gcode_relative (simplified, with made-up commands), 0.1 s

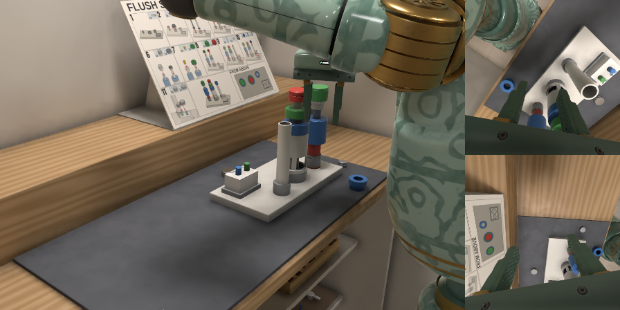R 560 -147 299, -1 0 -100, -88 -47 1, 68. L 308 84 196, 0 0 -100, 82 58 0, 42. Base. Camera -264 810 483, 70 -61 -38, -66 -75 1

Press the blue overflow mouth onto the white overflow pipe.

T2 G91 G1 X-1.4 Y-20.4 Z-10.3 A0.5 B-0.1 C0.0 S46.4
